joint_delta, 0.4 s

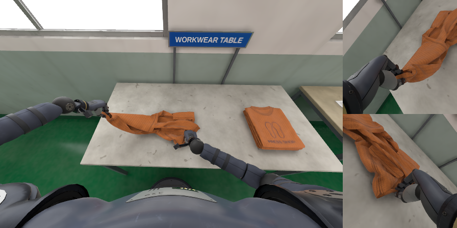R joints 11 30 -59 99 -10 -58 64, 425 -103 41, 4 0 -100, 99 9 4, 0, tips 15 36 125, 20 51 126, 3 51 126, -13 47 122, -28 49 109. L joints 52 75 -75 96 84 -32 -9, 515 393 223, 0 0 -100, -90 44 0, 0, tips 14 -35 124, 22 -49 125, 3 -49 127, -13 -47 122, -28 -90 109. Torso joints 891. Base. Head 0 55. Camera 122 0 792, 57 0 -82, 0 -100 0

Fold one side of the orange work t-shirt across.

R514527512563555454466499t503522492i499488495m501494497r500500500l500500500 L500501500501499500501500t503482494i497510496m501507497r500500500l500500500 E499500
